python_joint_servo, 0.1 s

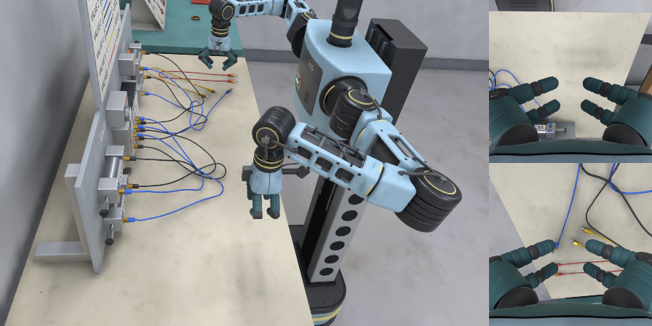R joints 109 100 -107 131 89 -94 41, 327 -377 136, 0 0 -100, 99 -16 0, 35, tips 19 -26 110, 19 26 110, -19 26 110, -19 -25 110. L joints 94 105 -81 136 99 -100 -58, 295 373 191, 0 0 -100, 1 100 0, 28, tips 19 22 109, 19 -22 109, -19 -22 109, -19 22 109. Torso joints 685. Base. Camera 475 963 842, -17 -74 -65, -99 13 11
right.servo_j([1.898, 1.750, -1.859, 2.291, 1.549, -1.633, 0.709])
right.gripper.move(0.035)
right.move_thumb(0.019, -0.026, 0.110)
right.move_index(0.019, 0.026, 0.110)
right.move_middle(-0.019, 0.026, 0.110)
right.move_ring(-0.019, -0.025, 0.110)
left.servo_j([1.645, 1.829, -1.407, 2.380, 1.730, -1.748, -1.019])
left.gripper.move(0.028)
left.move_thumb(0.019, 0.022, 0.109)
left.move_index(0.019, -0.022, 0.109)
left.move_middle(-0.019, -0.022, 0.109)
left.move_ring(-0.019, 0.022, 0.109)
torso.move(0.685)
base.move(0.000, 0.000, 0.000)

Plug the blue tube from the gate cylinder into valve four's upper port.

right.servo_j([1.903, 1.847, -1.984, 2.339, 1.446, -1.567, 1.073])
right.move_ring(-0.019, -0.027, 0.110)
left.servo_j([1.643, 1.830, -1.409, 2.381, 1.726, -1.745, -1.020])
torso.move(0.686)
